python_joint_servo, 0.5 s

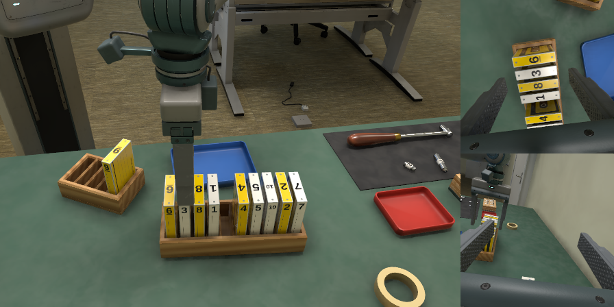R joints -2 47 38 123 -79 58 -34, 540 -424 1098, 79 61 -7, 61 -78 13, 128. L joints 90 -3 -83 56 86 -95 107, 702 -85 932, 0 0 -100, -75 66 0, 94. Torso joints 645. Camera 1038 -361 1327, -52 58 -63, 72 69 5
right.servo_j([-0.028, 0.827, 0.660, 2.147, -1.386, 1.021, -0.589])
right.gripper.move(0.128)
left.servo_j([1.568, -0.049, -1.453, 0.981, 1.498, -1.666, 1.875])
left.gripper.move(0.094)
torso.move(0.645)

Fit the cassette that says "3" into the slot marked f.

left.servo_j([1.566, -0.054, -1.449, 0.977, 1.499, -1.667, 1.876])
